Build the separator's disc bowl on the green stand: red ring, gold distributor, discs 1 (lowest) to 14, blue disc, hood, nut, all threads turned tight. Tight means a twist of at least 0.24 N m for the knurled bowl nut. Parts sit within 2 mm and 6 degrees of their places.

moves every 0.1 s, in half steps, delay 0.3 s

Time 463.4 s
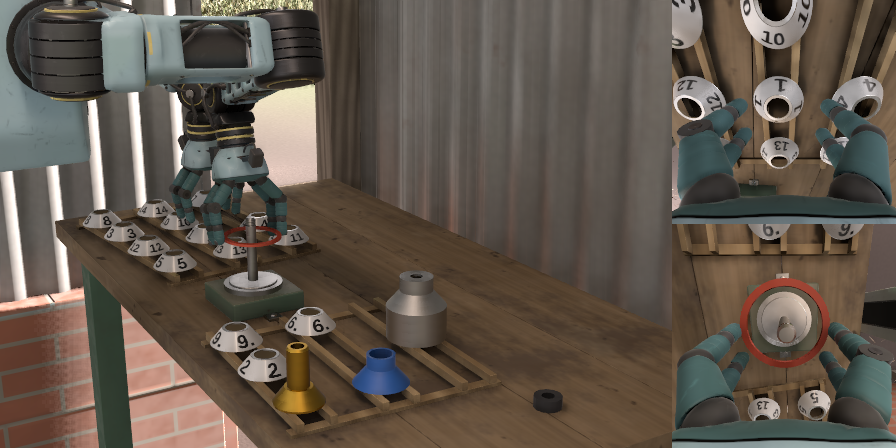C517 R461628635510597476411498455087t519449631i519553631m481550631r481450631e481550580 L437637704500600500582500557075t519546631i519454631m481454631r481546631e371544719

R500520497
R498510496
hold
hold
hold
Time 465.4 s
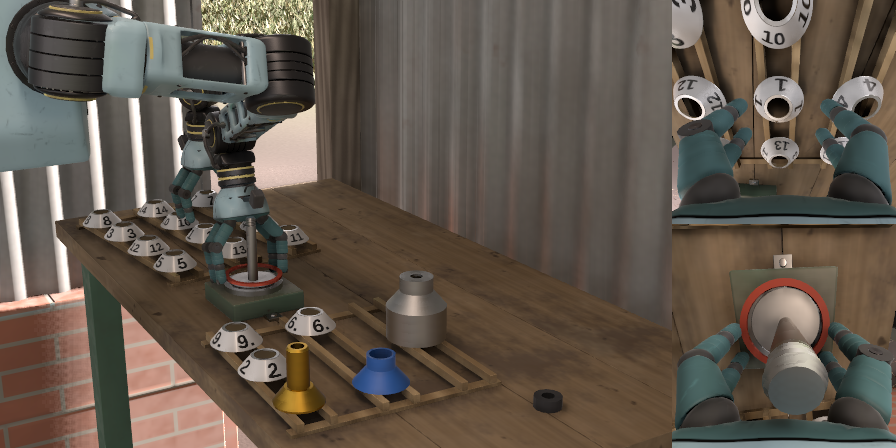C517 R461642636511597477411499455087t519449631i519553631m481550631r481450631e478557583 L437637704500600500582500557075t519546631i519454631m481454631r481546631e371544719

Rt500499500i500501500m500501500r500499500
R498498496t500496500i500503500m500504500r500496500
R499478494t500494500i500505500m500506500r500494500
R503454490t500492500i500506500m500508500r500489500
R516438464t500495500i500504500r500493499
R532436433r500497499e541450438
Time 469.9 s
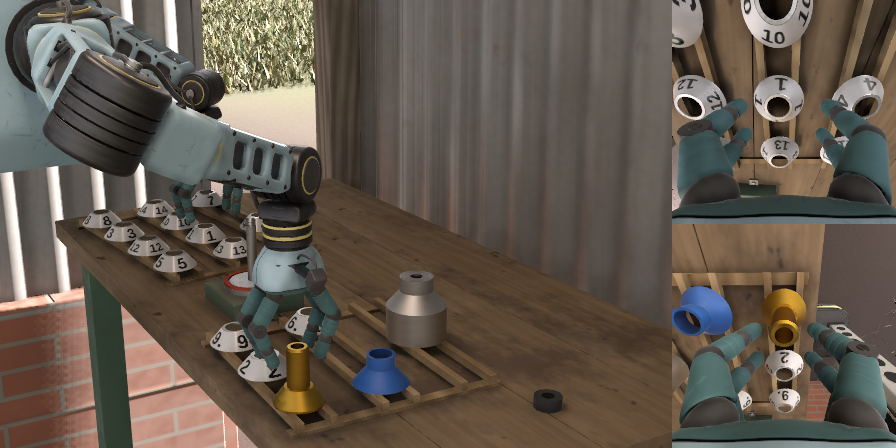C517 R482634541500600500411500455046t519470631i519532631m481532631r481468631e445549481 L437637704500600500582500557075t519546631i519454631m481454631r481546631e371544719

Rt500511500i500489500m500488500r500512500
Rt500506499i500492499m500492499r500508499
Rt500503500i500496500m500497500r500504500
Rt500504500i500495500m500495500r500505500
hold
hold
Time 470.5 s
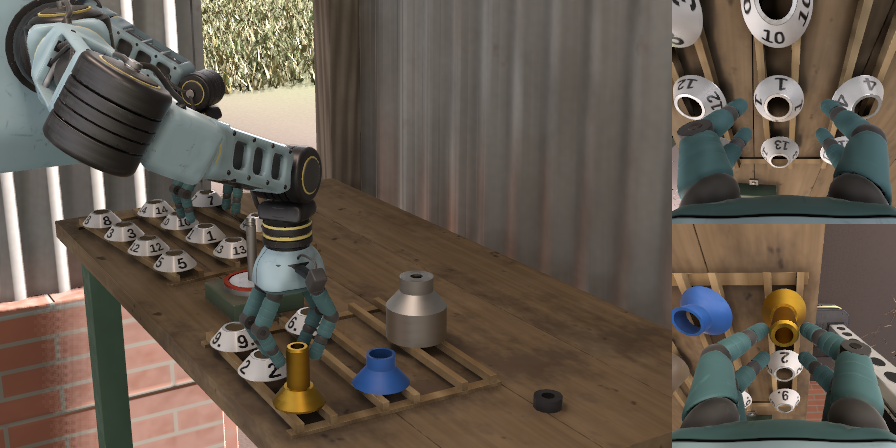C517 R482634541500600500411500455028t519478631i519523631m481523631r481477631e445549481 L437637704500600500582500557075t519546631i519454631m481454631r481546631e371544719

Rt500507497i500488496m500490496r500510496
Rt500514494i500477490m500480491r500520491
R498486499t500516493i500474488m500479490r500521490
R499462502t500514495i500477490m500488494r500512494
R493440521i500477491m500493497r500507497
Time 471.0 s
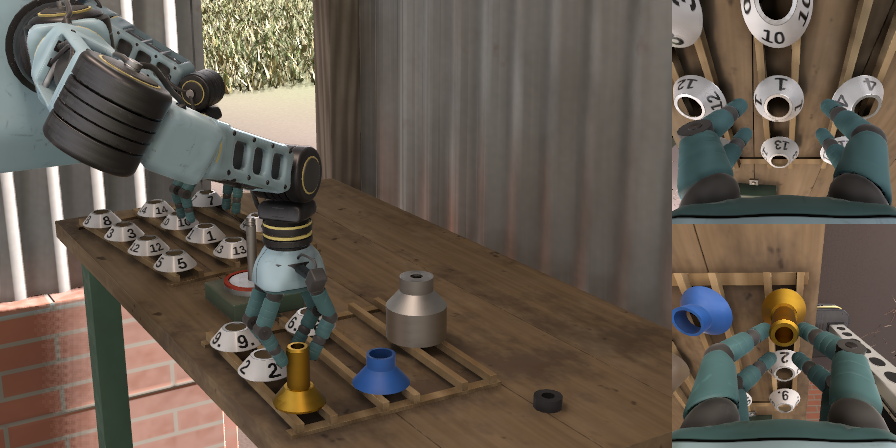C517 R482634541500600500411500455023t519480631i519520631m481514629r481486629e445549481 L437637704500600500582500557075t519546631i519454631m481454631r481546631e371544719

R486426551t500513496i500479492m500495498r500506498
R479424589t500512497i500480493m500496499r500505499
R472430622t500511497i500481493m500496499r500504499
R467438644t500510497i500482494m500497499r500503499
R463442656t500509497i500485495m500499500r500500499
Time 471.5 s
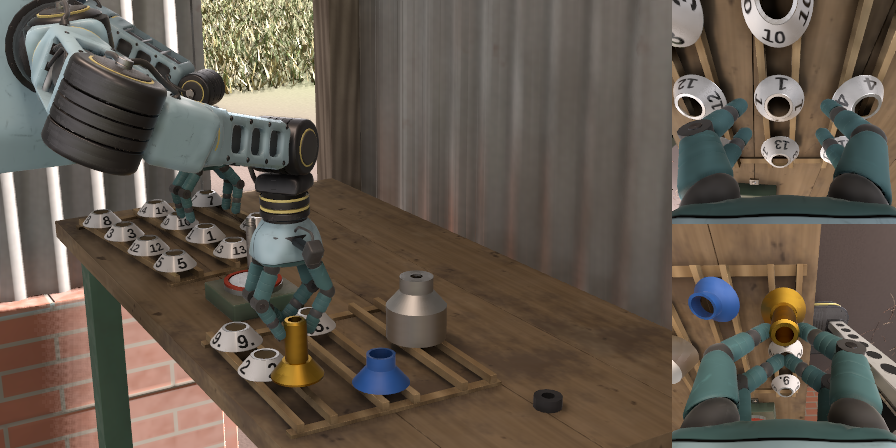C517 R481625545500600500411500455022t519481630i519520631m481506626r481494626e444549481 L437637704500600500582500557075t519546631i519454631m481454631r481546631e371544719

R460444659t500507498i500487496m500502501r500498501
R459444660t500506498i500489496m500503501r500497501
R459444660t500505498m500504501r500497501e611454664
R457442662t500505499i500490497r500497501e588454676
R459444663e565454676
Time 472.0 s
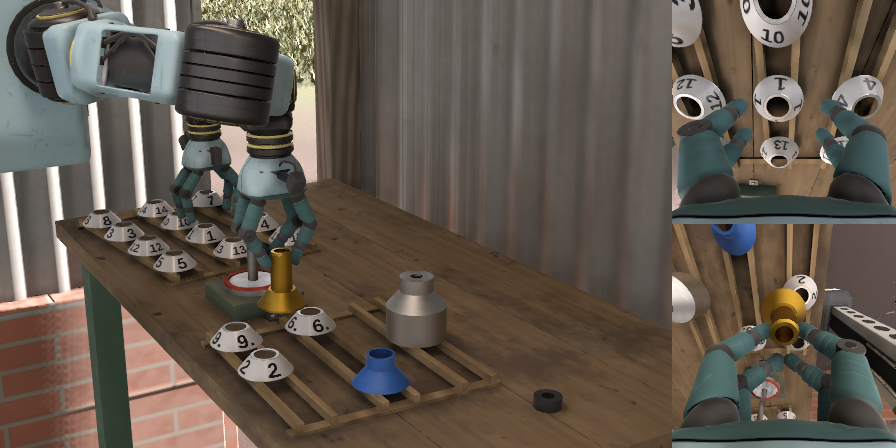C517 R475613574500600499411500455023t519481631i519520631m481508627r481492627e470543497 L437637704500600500582500557075t519546631i519454631m481454631r481546631e371544719

R459444663t500509497i500487495m500497499r500502499
R459454663t500509497i500486495r500503499
R459466666
R461484652t500508498i500487496m500499500
R468496627
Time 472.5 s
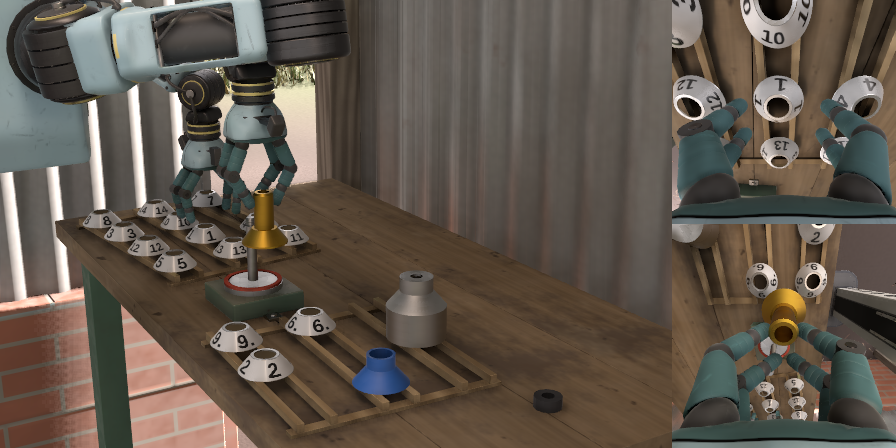C517 R468602607500600498411500455023t519480631i519519631m481510628r481491628e488535532 L437637704500600500582500557075t519546631i519454631m481454631r481546631e371544719

R476502589t500507498i500488496m500501500r500499500
R486502548i500489496m500502501r500498501
R495502519t500506498i500490497
Rm500502501r500498501
R500500500503500500500
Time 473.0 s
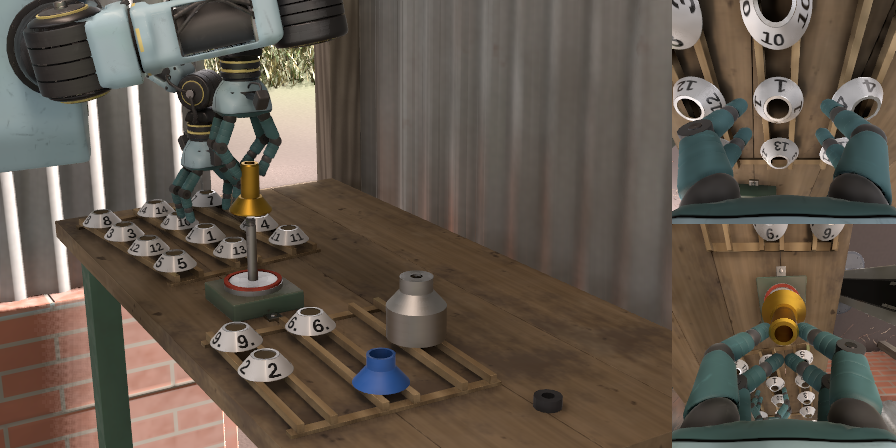C517 R461599633500600498411499455023t519480631i519520631m481508627r481492627e487533562 L437637704500600500582500557075t519546631i519454631m481454631r481546631e371544719

hold
hold
hold
Ri500489496
hold
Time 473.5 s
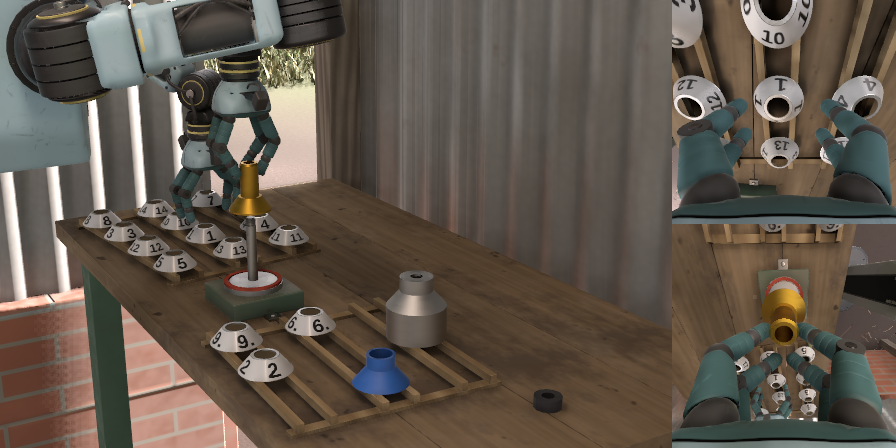C517 R461599635500600500411500455023t519480631i519520631m481510628r481490628e487534564 L437637704500600500582500557075t519546631i519454631m481454631r481546631e371544719

R499498494
R501498493
Rt500507498m500499499r500501499
Ri500489496
hold
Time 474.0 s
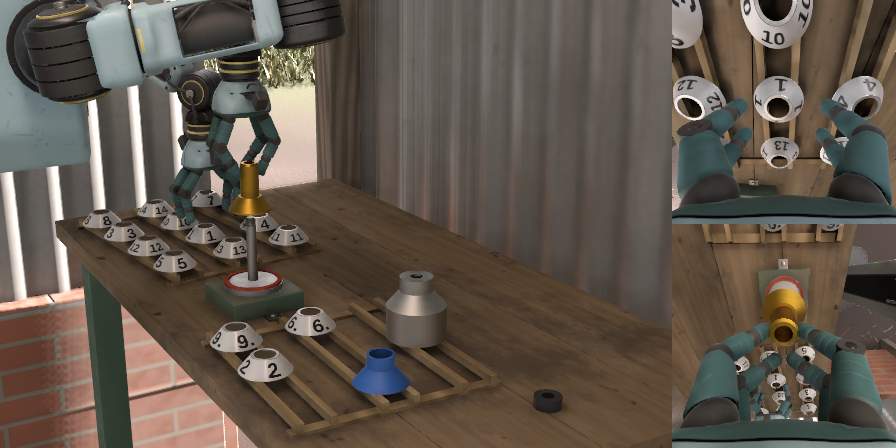C517 R461599635500600500411500455023t519480631i519519631m481510628r481490628e487534564 L437637704500600500582500557075t519546631i519454631m481454631r481546631e371544719

Ri500488496
Rt500508498i500487496m500499500r500501500
R498500496 L497502497
R497510497 L494518495
R497520497 L488538493e504524498
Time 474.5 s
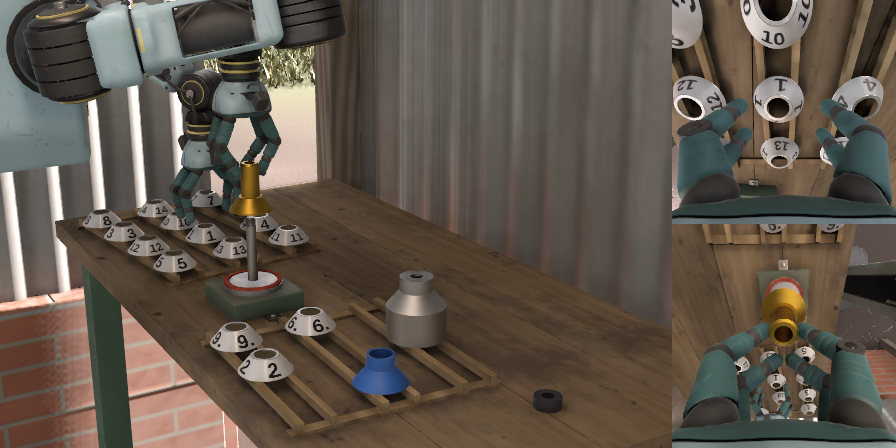C517 R461599635500600500411500455023t519480631i519519631m481509627r481491627e487534563 L437637704500600500582500557075t519546631i519454631m481454631r481546631e371544719

R497526497t500507498i500488496m500501500r500499500 L488558493e513534497
R498530499i500489497m500502501r500498501 L491566492
R498538499t500506498i500490497 L494558495
R500548497m500502501r500498501 L497544497
R500568497 L497526497
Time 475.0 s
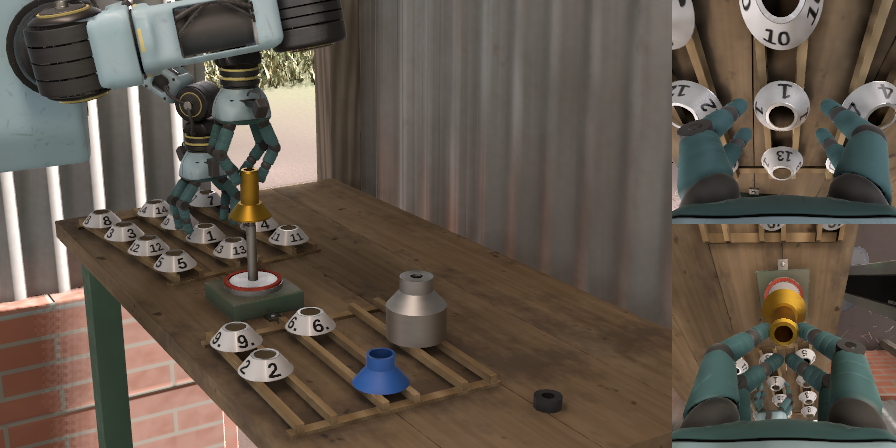C517 R461603635500600500411500455023t519480631i519519631m481509628r481492628e487535564 L435644704500600500582500557075t519546631i519454631m481454631r481546631e372547718

R498586496i500490497 L498512496
R498592496
R498586496e496540515
R500568497i500489497e497528510
R498550496i500489496m500499499r500501499
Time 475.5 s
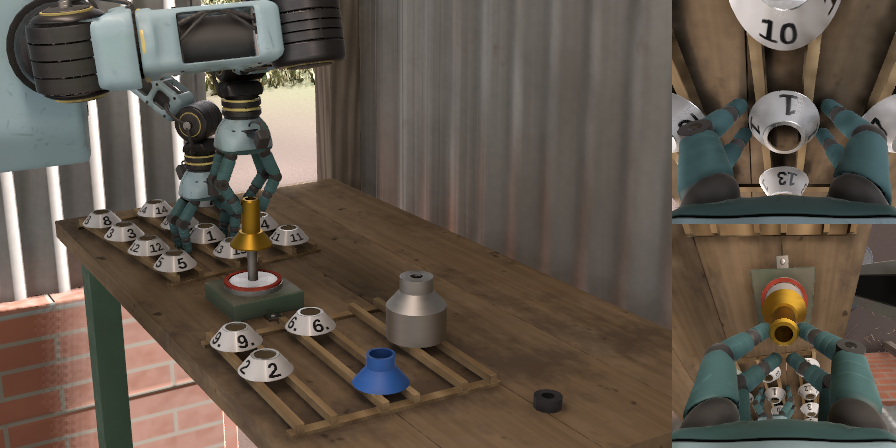C517 R461616635500600500411500455023t519480631i519520631m481511629r481490628e487540565 L435651703500600500582500557075t519546631i519454631m481454631r481546631e374551718

R498528496
Rr500501500
R500504497t500507498i500488496r500501500
Rt500508498i500487496m500498500r500502500
hold
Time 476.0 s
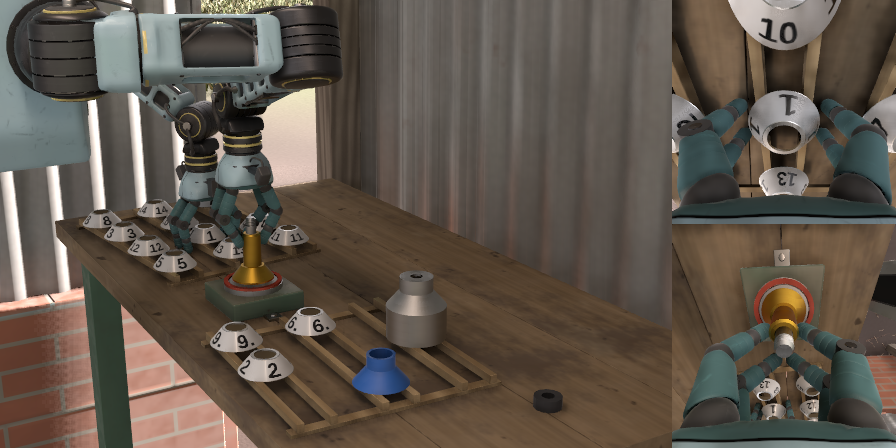C517 R461628635500600500411500455023t519480631i519520631m481510628r481491628e487546567 L435651703500600500582500557075t519546631i519454631m481454631r481546631e374551718

Rm500499500
Rt500504499i500493498 Lt500495500i500505500m500505500r500495500
Rt500499500i500499500m500501500r500499500 L498496499
Rt500498500i500502500m500503500r500497500 Lt500495500i500505500m500505500r500495500
Rt500496500i500504500m500506501r500494501 Lt500499500i500501500m500501500r500499500
R503492487t500490500i500510500m500515502r500484502 Lt500496500i500507500m500507500r500493500
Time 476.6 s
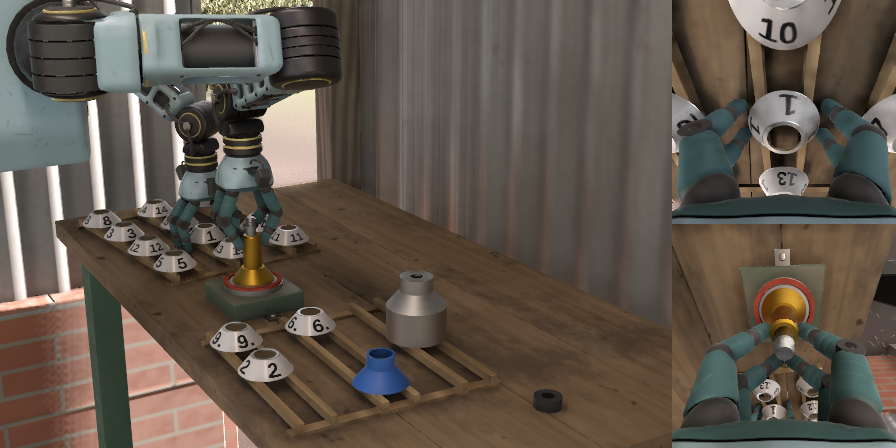C517 R461628635500600500411500455023t519480631i519520631m481508628r481492628e487547568 L435651703500600500582500557074t519545631i519455631m481455631r481545631e374551718

R511480470t500479500i500521500m500527503r500472503 Lt500498500i500503500m500503500r500497500
R527470439t500479499i500522499m500530502r500470502 L498486496t500496500i500506500m500506500r500495500
R544468402t500486499i500516499m500523501r500477501 L501464493t500499500i500499500m500499500r500501500
R550480370t500494500 L508434475t500501500i500499500m500499500
R542500348m500506500r500494500 L518408447t500501500r500501500
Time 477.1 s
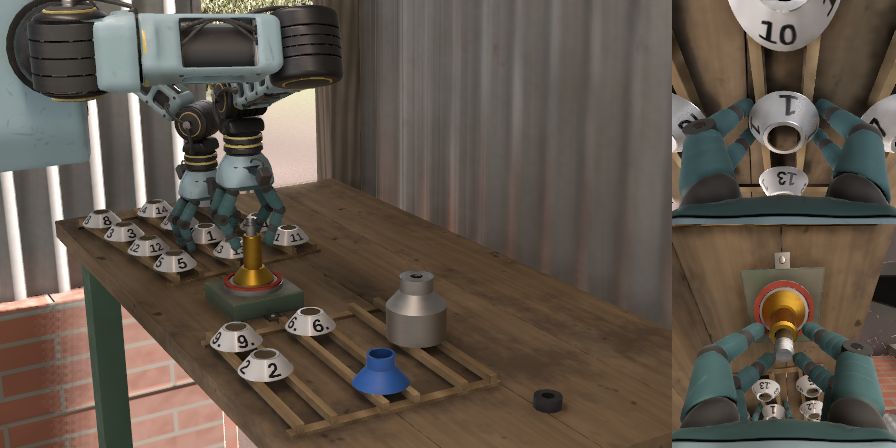C517 R461627633500600500411500455046t519468632i519530632m481522630r481478630e487546566 L435651703500600500582500557061t519539631i519462631m481462631r481538631e374551718

R527518338r500497500e494494347 L529400415
R514532335e479500346 L540408385e555468493
R507538335m500501500 L547420368
R504542335 L552428359
R503544336e421532334 L553432354
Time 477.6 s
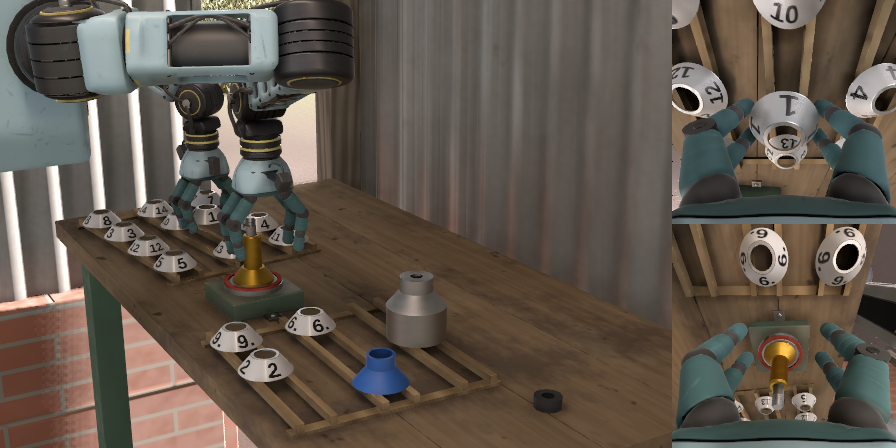C517 R470624609500600501411501455075t519454631i519546631m481545631r481455631e490542540 L437638697501600500582499557061t519539631i519461631m481462631r481539631e373547718

R500544337e396538331 L551432353
R500538349 L551432353
R501532376 L551432353e613472438
R499522413 L551440353
R498512452 L552454351
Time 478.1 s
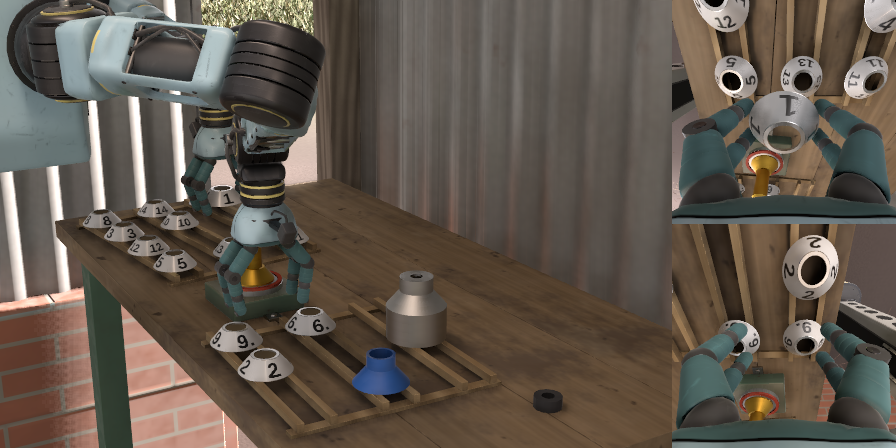C517 R472633577500600501411500455076t519454631i519546631m481546631r481454631e478547506 L448623669500600501582499557061t519539631i519461631m481462631r481539631e392542714

L548474363
L540490385
L526500421
L513502456
hold
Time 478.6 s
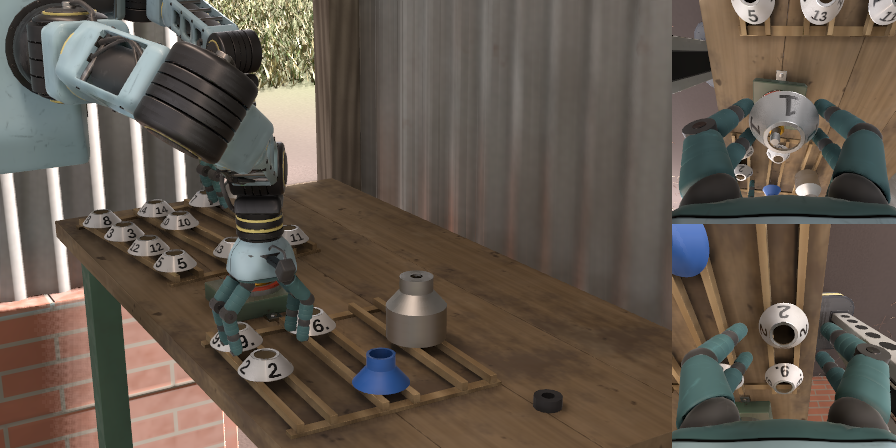C517 R472637559500600501411500455076t519454631i519546631m481546631r481454631e463549491 L459612640500600501582500557061t519539631i519461631m481462631r481539631e415538699

hold
hold
hold
hold
hold
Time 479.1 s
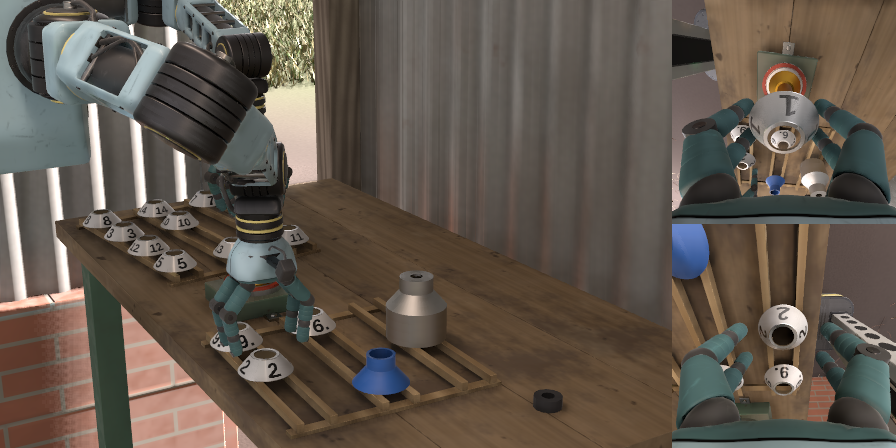C517 R472637559500600500411500455076t519454631i519546631m481546631r481454631e463549491 L463612629500600500582500557061t519539631i519461631m481462631r481539631e422539691

hold
R496498505 L495500503
hold
hold
hold
hold
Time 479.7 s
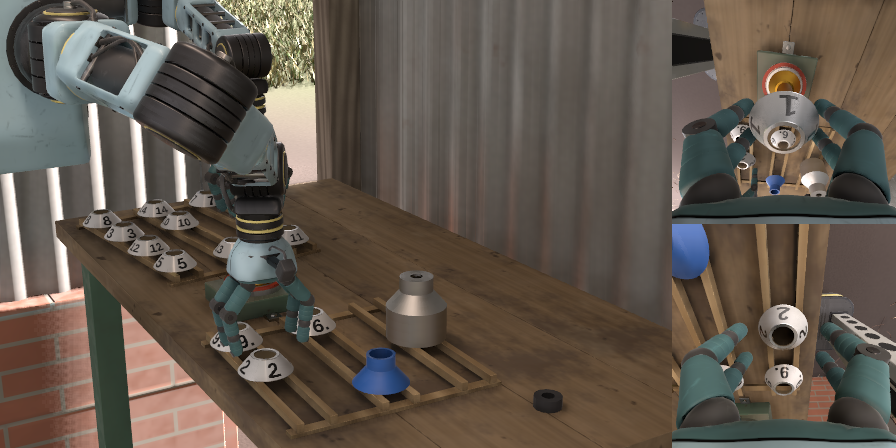C517 R472637559500600500411500455076t519454631i519546631m481546631r481454631e463549491 L463612629500600500582500557061t519539631i519461631m481462631r481539631e421539691

R497520503 L497522503
R497540503 L497546503
R497560503e525518523 L499572504
R499566502e524524525 L497586503
R497558500 L496586502
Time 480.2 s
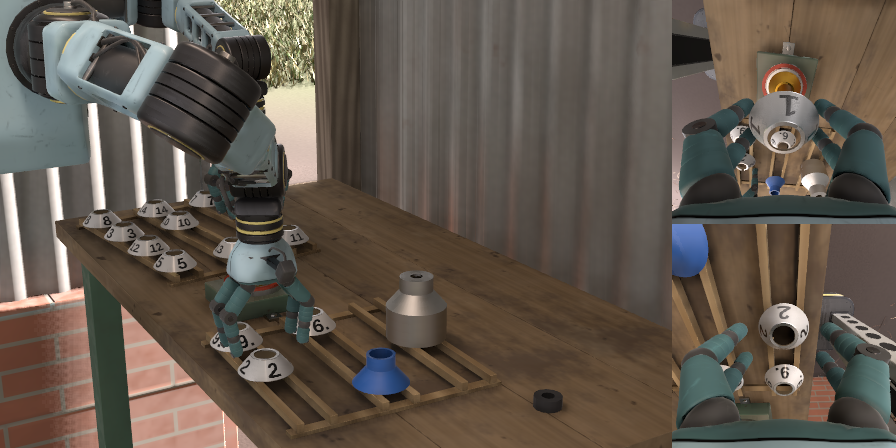C517 R472639560500600500411500455076t519454631i519546631m481546631r481454631e464549492 L463614630500600500582500557061t519539631i519461631m481462631r481539631e421539691

R497542500 L496576499
R497524500 L497562500
R496510502 L496552502
L497542500
R497500500 L497534500
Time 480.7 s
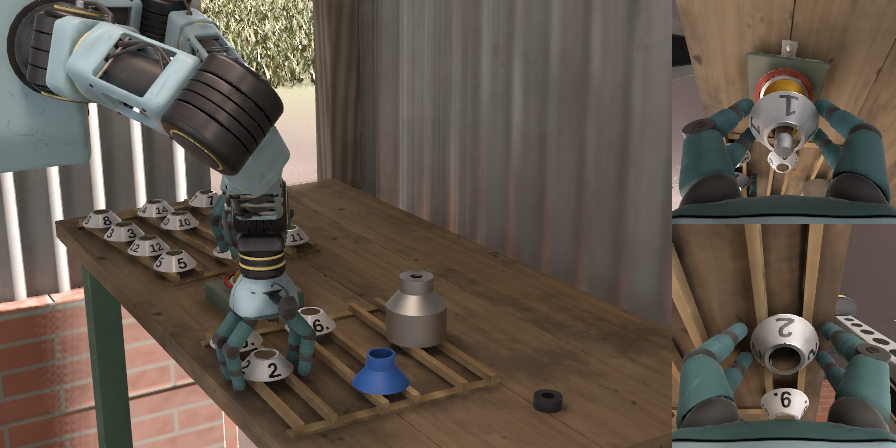C517 R472650560500600500411500455076t519454631i519546631m481546631r481454631e469553496 L463630630500600500582500557061t519539631i519461631m481462631r481539631e423547690

L497522500
hold
hold
hold
hold
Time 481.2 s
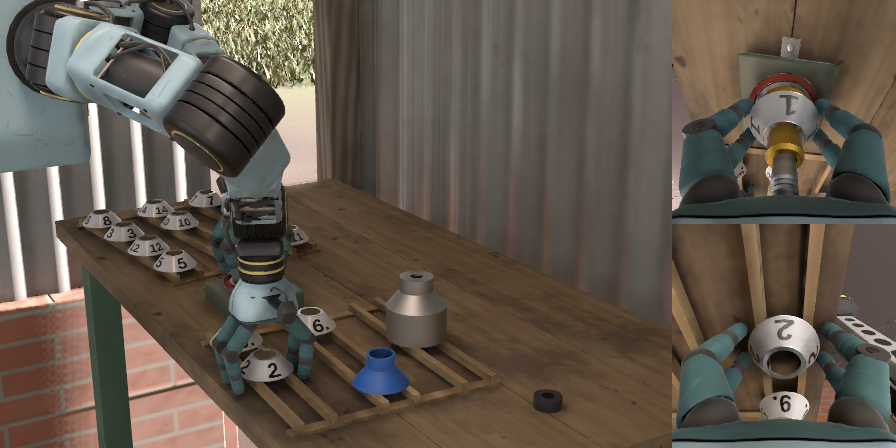C517 R472651560500600500411500455076t519454631i519546631m481546631r481454631e469553497 L463638630500600500582500557061t519539631i519461631m481462631r481539631e423552688

Rt500504500i500494500m500495500r500505500 Lt500507500i500493500m500492500r500507500
R499496502 L496496505
Rt500504500m500495500 L485484521m500494500
Rt500504500i500496500m500496500r500504500 L467470543
Ri500494500m500495500r500505500 L442462579
R496494502i500498500m500498500r500502500 L416466612e414456595
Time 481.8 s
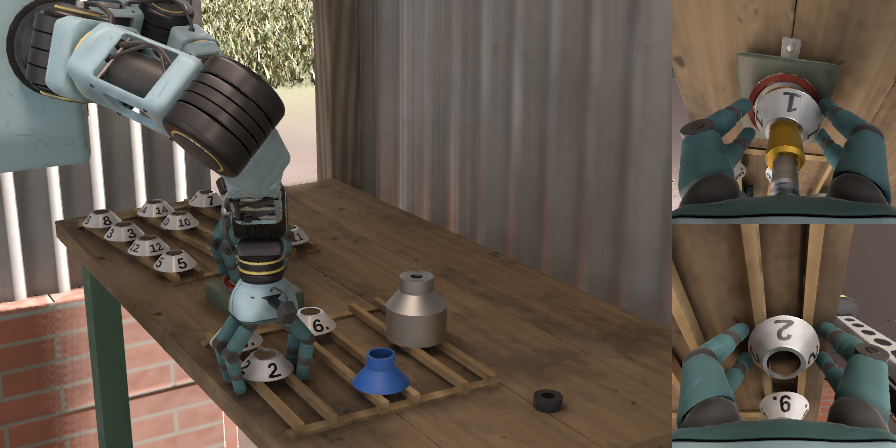C517 R472651560500600500411500455069t519457631i519542631m481543631r481457631e469553497 L463638630500600500582500557071t519544631i519457631m481457631r481544631e423552688

R496472505t500503500i500494500m500494500r500505500 L396480632
R494444513t500501500i500501500m500501500r500501500 L384494638
R492414545m500501500r500500499 L378502638
R488396578i500502500r500499500 L375508636
R483396615i500501500e572486580 L375510636e308512560
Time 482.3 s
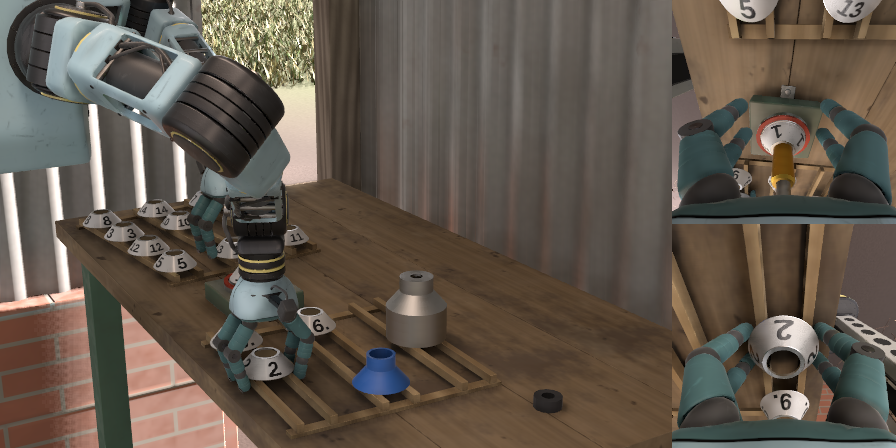C517 R472650560500600500411500455060t519461631i519537631m481538631r481461631e469553496 L451633646501600500582499557075t519546631i519455631m481454631r481546631e410546703

R481404640e592484618 L375512636e287526535
R478412653e596482644 L374514637e280528506
R476416659e584480660 L373514639e283520480
R473418659 L370514639503498503500
R474420660 L374512634
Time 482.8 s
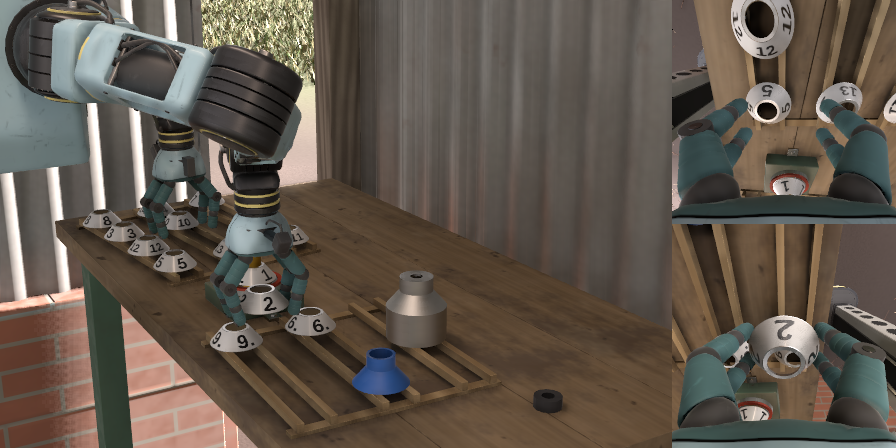C517 R471631576500600500411500455061t519461631i519539631m481539631r481461631e477550505 L428634674501600499582499557075t519546631i519455631m481454631r481546631e374545718

R475434663 L389510616
R475450663 L412508591
R478474643 L445506558
R482490613 L470502530
R490500569
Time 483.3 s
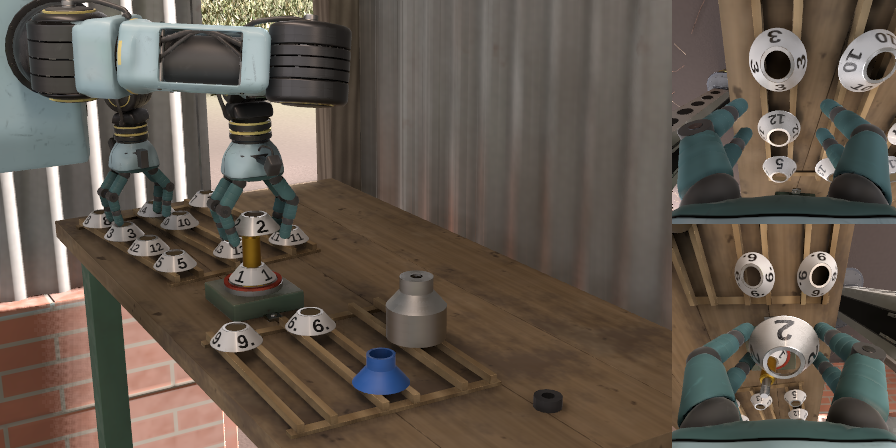C517 R466615609500600499411500455061t519461631i519539631m481539631r481461631e490546538 L403636701501600499582500558075t519546631i519455631m481454631r481546631e335548711

hold
R498502509
hold
hold
hold
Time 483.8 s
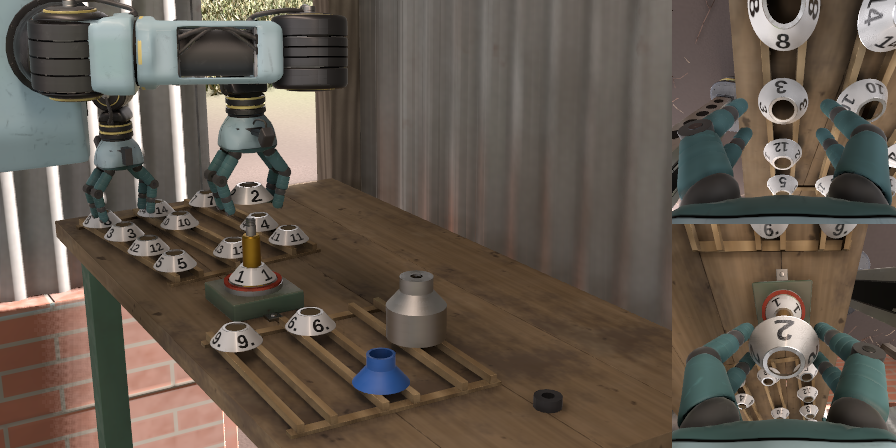C517 R463612631500600499411499455061t519461631i519539631m481539631r481461631e489547559 L396637708500600500582500558075t519546631i519455631m481454631r481546631e328547707

hold
hold
R502500494 L501498496
L502498494
R502500494
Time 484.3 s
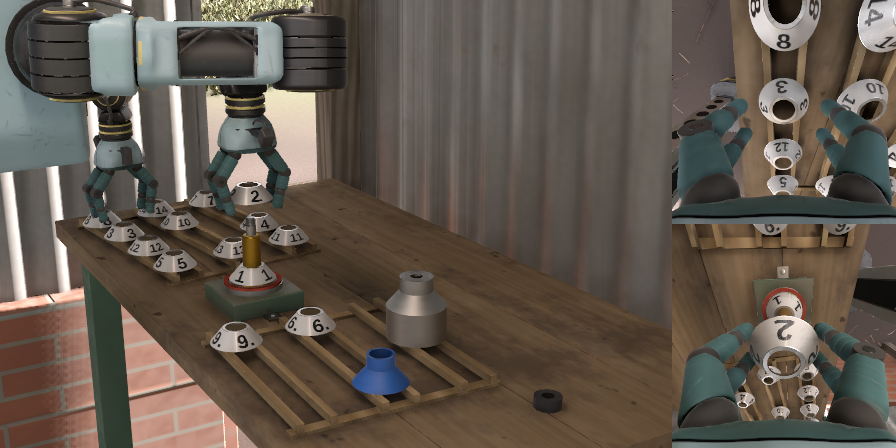C517 R463612631500600500411500455061t519461631i519539631m481539631r481461631e489547560 L396637708500600500582500558075t519546631i519455631m481454631r481546631e328547707

hold
hold
hold
R498522496 L498518496
R499546494e498514506 L498540496
R499572494 L498560496
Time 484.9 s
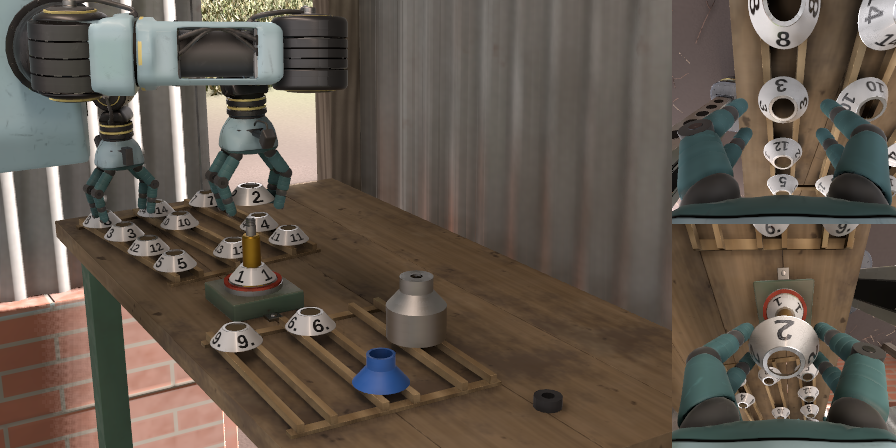C517 R463612631500600500411500455061t519461631i519539631m481539631r481461631e489547559 L397637708500600500582500558075t519546631i519455631m481454631r481546631e328547707

R500586497 L500566497
R500584497 L500558497
R498574496 L500544497
R498562496 L498526496
R498552496
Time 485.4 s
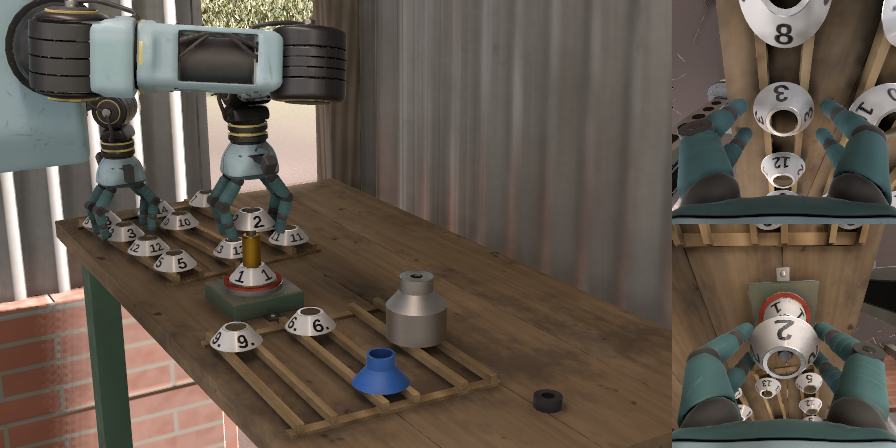C517 R463624630500600500411500455061t519461631i519539631m481539631r481461631e488551560 L397647708500600500582500558075t519546631i519455631m481454631r481546631e333548710

R498544496
R497534497
R500522497 L498498499
hold
hold
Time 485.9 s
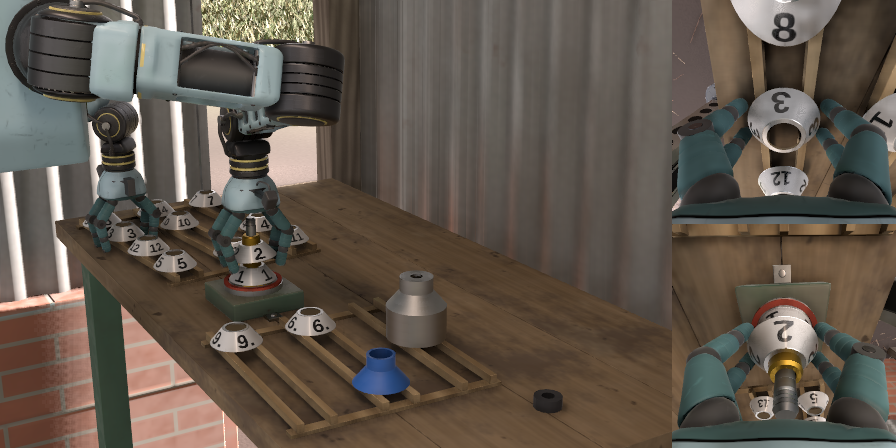C517 R463636630500600500411500455061t519461631i519539631m481539631r481461631e487557561 L397651708500600500582500558075t519546631i519455631m481454631r481546631e337549712

hold
hold
Rt500493500i500507500m500507500r500493500 L497498500t500495500i500505500m500505500r500495500
R501496496 L496496502
R508484481 Lt500495500i500505500m500505500r500495500
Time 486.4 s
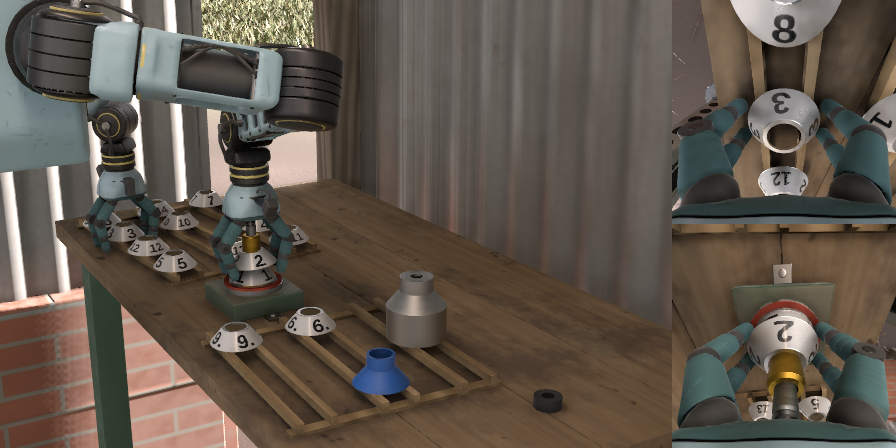C517 R463638630500600500411500455061t519461631i519539631m481539631r481461631e487558561 L396651708500600500582500558075t519546631i519455631m481454631r481546631e337549711

R519472458 Lt500496500i500504500m500504500r500495500
R538466420m500501500 Lt500497500i500506500m500506500r500495500
R558468385 L500494497t500499500i500502500m500502500r500498500
R576484363 L502472494
R587500357e493472354 L507444488
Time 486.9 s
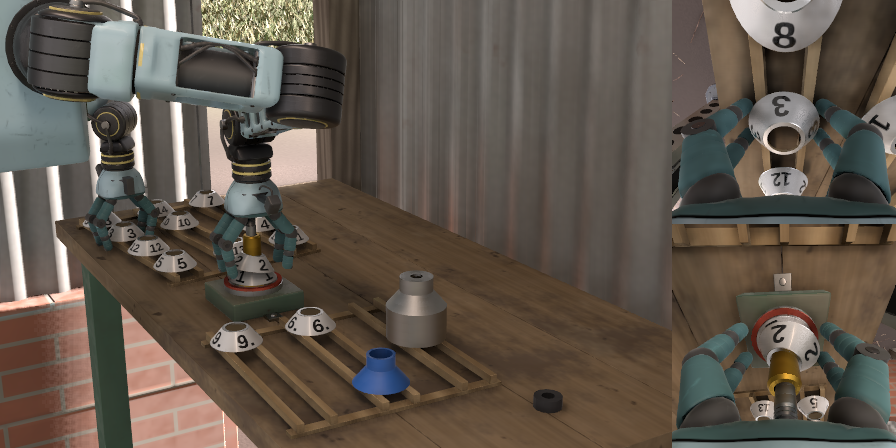C517 R465636627500600500411500455075t519455631i519545631m481546631r481454631e488557559 L396651708500600500582500558063t519539631i519460631m481460631r481540631e336548711

R594514357 L528418463
R595522363 L552406434
R583522384 L577412403
R565520408 L597426383
R540512442 L606438372
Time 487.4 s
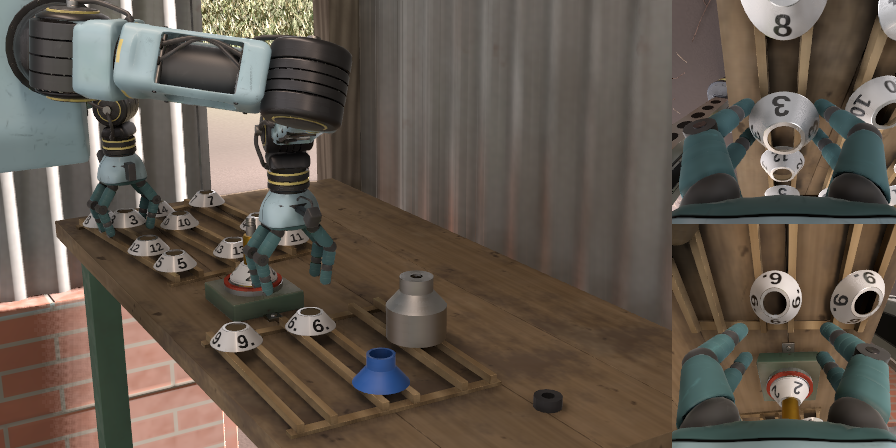C517 R481634600500600501411500455075t519455631i519546631m481546631r481454631e489552532 L399642705500600500581500558061t519539631i519462631m481462631r481539631e333548710

R520506470 L609444367
L608446366e679494528
L609446364e690490509
L608444363e693488486
L609444362e690484465
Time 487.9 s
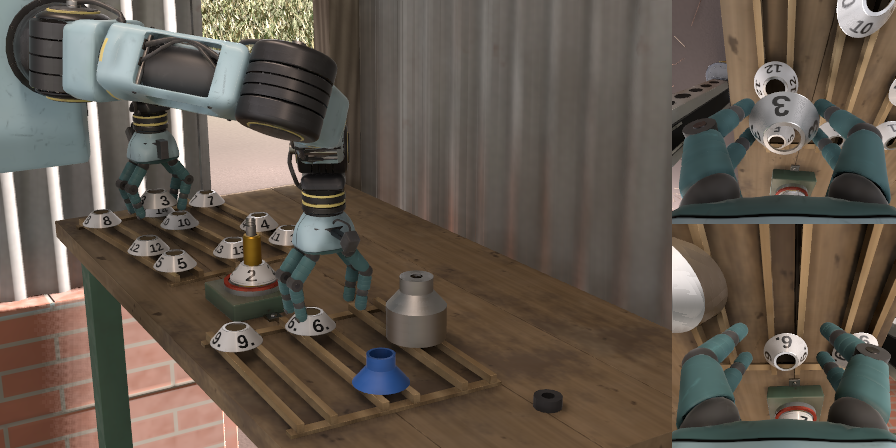C517 R492637586500600500411500455075t519455631i519546631m481546631r481454631e484551517 L419628682500600501581500558061t519539631i519462631m481462631r481539631e352548717

L609444362
L610446363
L612454361
L610464363
L594482380497500497500
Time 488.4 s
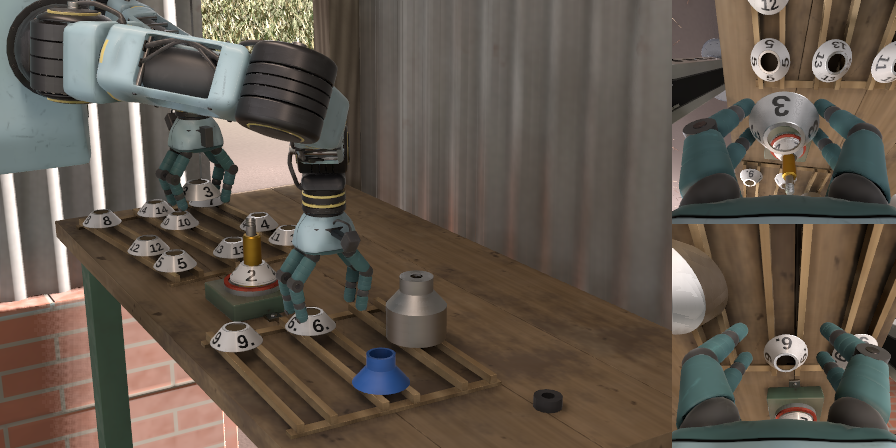C517 R492637586500600500411500455075t519455631i519546631m481546631r481454631e484551516 L441617656499600501582500558061t519539631i519462631m481462631r481539631e391546714

L573496405
L544502440
L521502471
hold
hold
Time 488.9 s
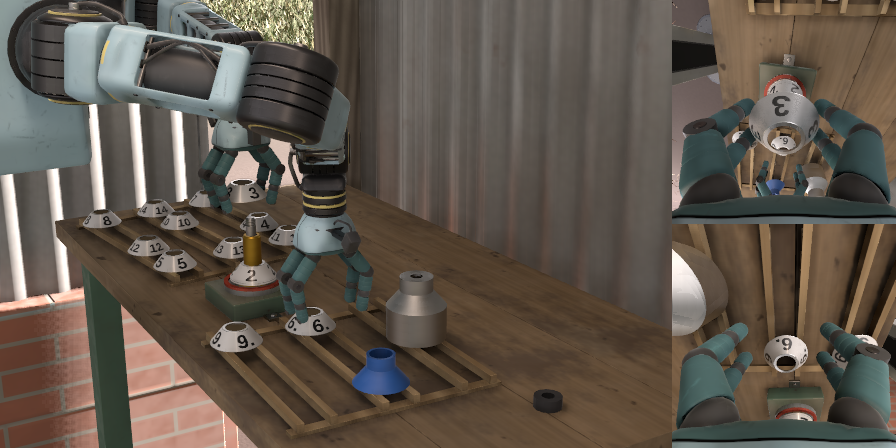C517 R492637586500600500411500455075t519455631i519546631m481546631r481454631e483551516 L461612632499600501582500558061t519539631i519462631m481462631r481539631e418545696

hold
hold
hold
hold
R496498502 L497500503
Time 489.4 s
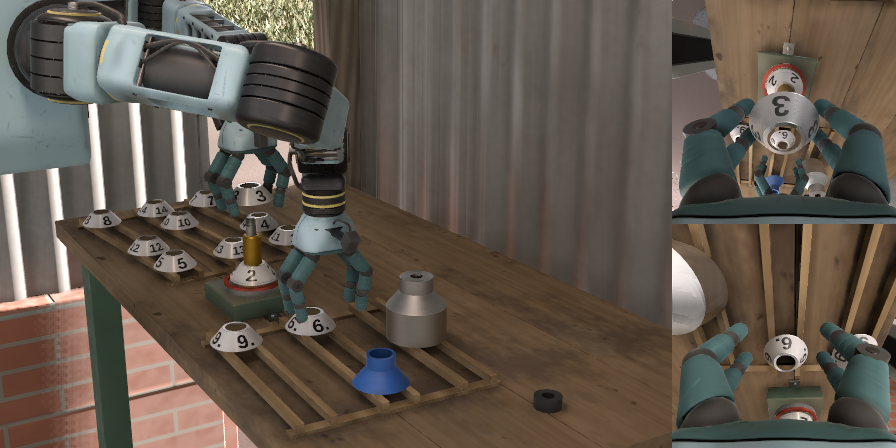C517 R492637586500600500411500455075t519455631i519546631m481546631r481454631e483551516 L463612630500600500582500558061t519539631i519462631m481462631r481539631e421546692

R496498505 L496500505
hold
hold
hold
hold
L496520502
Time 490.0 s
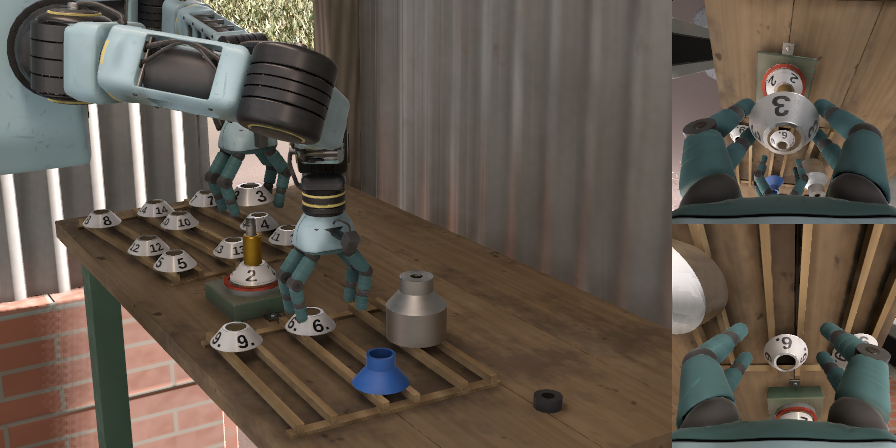C517 R492637586500600500411500455075t519455631i519546631m481546631r481454631e484551516 L463612630500600500582500558061t519539631i519462631m481462631r481539631e421546693

L496544502
L496572502
L496588502
L497586500
L497576500e502528491
L497562500e502522491
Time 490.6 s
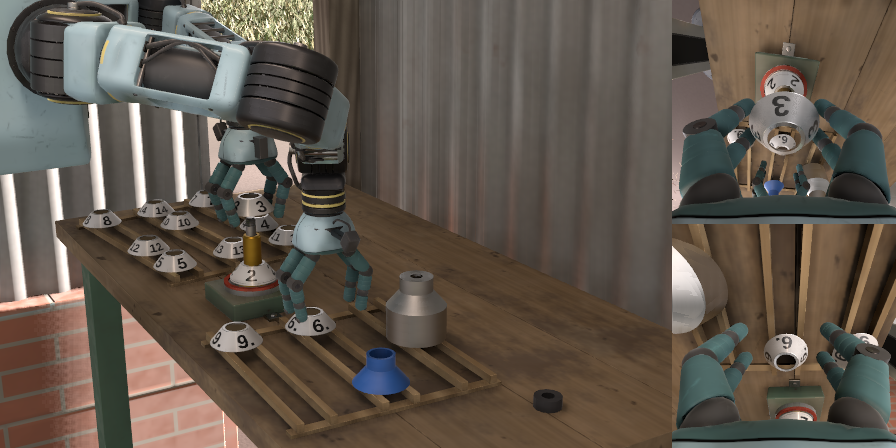C517 R492637586500600500411500455075t519455631i519546631m481546631r481454631e484551517 L463618630500600500582500558061t519539631i519462631m481462631r481539631e421549692

L497552500
L497544500
L496534502
L496522502
hold
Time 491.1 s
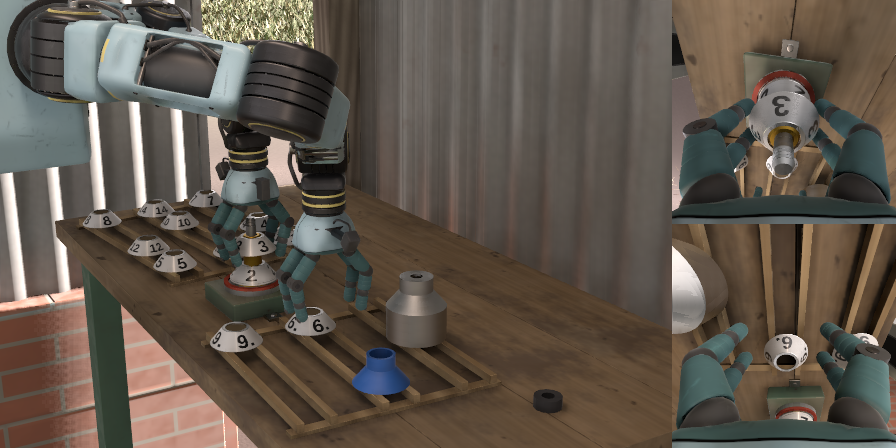C517 R492637586500600500411500455075t519455631i519546631m481546631r481454631e484551517 L463633630500600500582500558061t519539631i519462631m481462631r481539631e421555690

hold
hold
hold
Lt500507500i500492500m500492500r500507500
L497494503
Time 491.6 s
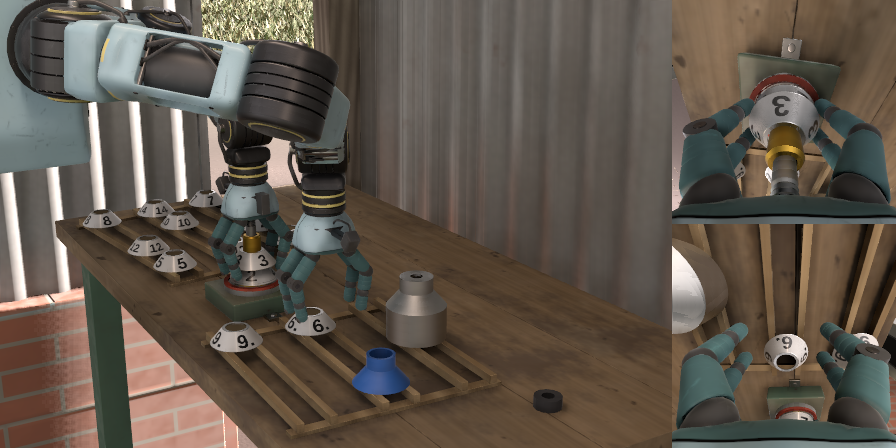C517 R492637586500600500411500455075t519455631i519546631m481546631r481454631e484551517 L463638630500600500582500558061t519539631i519462631m481462631r481539631e421558689

L487482515
L474472535
L452466571m500499500
L434468606
R496498502 L443478635
